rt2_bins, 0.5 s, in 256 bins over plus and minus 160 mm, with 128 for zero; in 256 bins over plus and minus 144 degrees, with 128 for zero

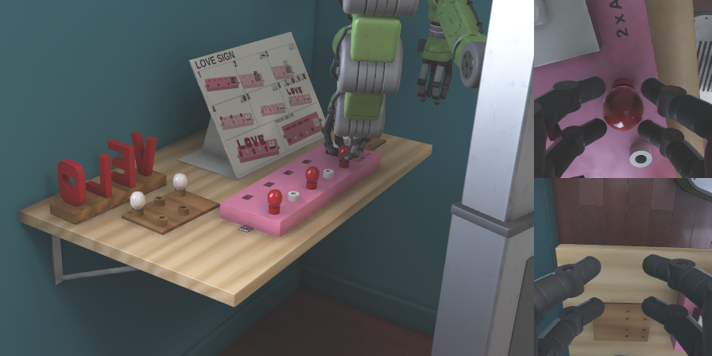R 405 -408 175, 0 0 -100, -35 94 0, 30, tips 18 -23 146, 18 23 147, -18 23 146, -18 -23 147. L 438 -138 75, 0 1 -100, -100 -3 0, 26, tips 18 21 147, 18 -21 147, -18 -21 147, -18 20 146. Base. Camera -723 1114 732, 69 -60 -40, -64 -76 4

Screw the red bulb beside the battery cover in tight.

0 128 128 128 128 128 128 195 128 128 128 128 128 128 128 128 128 128 128 128 128 128 128 128 128 128 242 128 122 128 128 137 128 128 135 128 128 122 129 128 128 128
